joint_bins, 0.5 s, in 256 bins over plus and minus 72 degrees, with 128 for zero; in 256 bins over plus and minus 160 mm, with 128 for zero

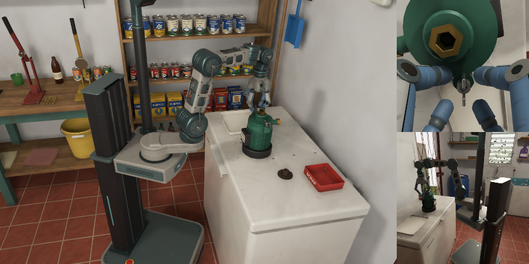R joints -23 -24 8 91 -1 80 -104, 459 330 227, 0 1 -100, -88 47 0, 42, tips 0 -31 158, 31 0 157, 0 31 157, -30 0 157. Torso joints 582. Base. Camera 589 -1018 927, -25 80 -54, 95 31 1

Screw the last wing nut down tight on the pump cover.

128 128 129 127 128 129 128 67 128 128 128 128 128 128 128 128 128 128 128 128 128 128 128 128
